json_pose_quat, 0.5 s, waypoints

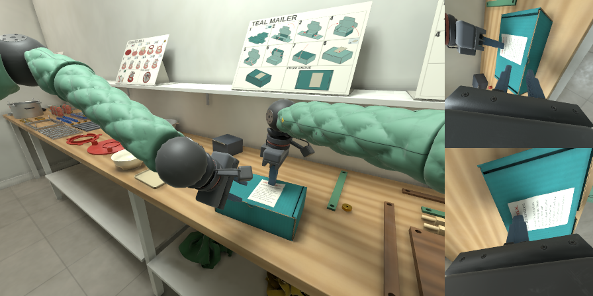R 893 -214 890, 0 7 -100, -100 3 0, 0. L 739 -171 937, 72 -20 -67, -67 3 -74, 32. Base. Camera 354 -344 1229, 80 46 -39, 48 -88 -3
{"right": {"position": [0.893, -0.214, 0.890], "rotation": [0.025, -0.696, 0.717, 0.024], "gripper": 0.000}, "left": {"position": [0.739, -0.171, 0.937], "rotation": [0.222, -0.607, 0.681, -0.343], "gripper": 0.032}, "base": [0.000, 0.000, 0.000]}

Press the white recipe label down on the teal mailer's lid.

{"right": {"position": [0.863, -0.213, 0.890], "rotation": [0.025, -0.696, 0.717, 0.026]}, "left": {"position": [0.737, -0.068, 0.980], "rotation": [0.189, -0.618, 0.708, -0.286], "gripper": 0.054}}
